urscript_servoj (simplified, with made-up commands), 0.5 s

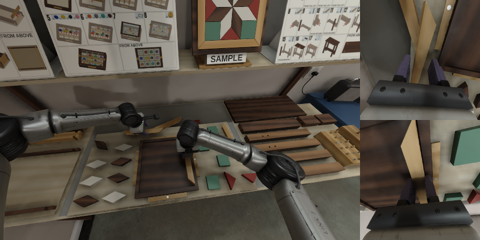R joints 67 16 -77 96 73 -100 64, 480 -6 57, -7 -2 -100, 21 -98 0, 24. L joints 101 41 -121 95 88 -53 -29, 592 236 74, 23 -10 -97, -97 -13 -22, 42. Torso joints 353. Base. Head 5 51. Camera 236 7 617, 63 6 -78, 9 -100 0
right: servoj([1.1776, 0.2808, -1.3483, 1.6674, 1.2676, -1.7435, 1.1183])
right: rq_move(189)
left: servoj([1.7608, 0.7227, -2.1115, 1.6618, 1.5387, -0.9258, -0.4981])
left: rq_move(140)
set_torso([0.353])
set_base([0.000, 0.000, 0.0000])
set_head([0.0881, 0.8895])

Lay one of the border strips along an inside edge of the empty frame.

right: servoj([1.1666, 0.2921, -1.3569, 1.6842, 1.2250, -1.7119, 1.1197])
right: rq_move(215)
left: servoj([1.7438, 0.7049, -2.1295, 1.6415, 1.5336, -0.8975, -0.4957])
set_base([0.000, 0.000, -0.0002])
